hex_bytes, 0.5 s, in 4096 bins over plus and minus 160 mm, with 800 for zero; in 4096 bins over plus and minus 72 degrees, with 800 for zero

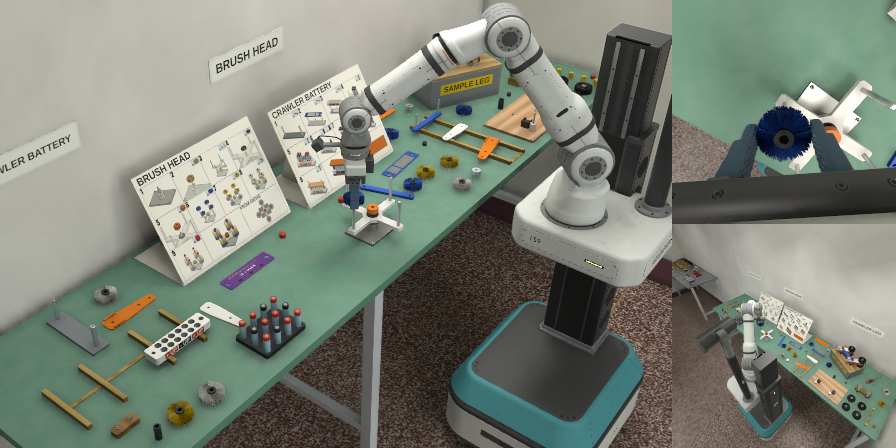R 43 1096 1658, 0 100 0, -3 0 100, 51. Base. Camera 1239, 0 58 82, 100 0 0

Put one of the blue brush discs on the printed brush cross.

7F580189A800800800932800800800
